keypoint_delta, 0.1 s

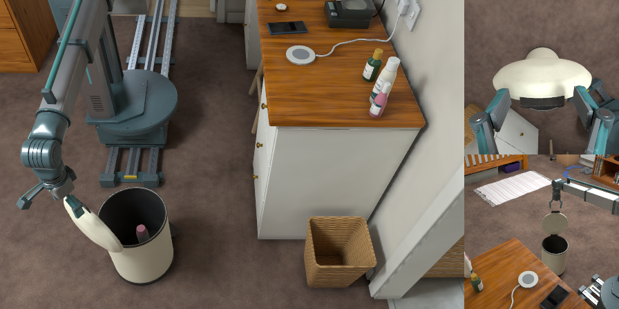R -421 988 609, 0 100 1, -79 0 61, 80. Camera 1624, 3 78 63, 100 -4 0

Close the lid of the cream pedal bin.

R499537499499500498499500499
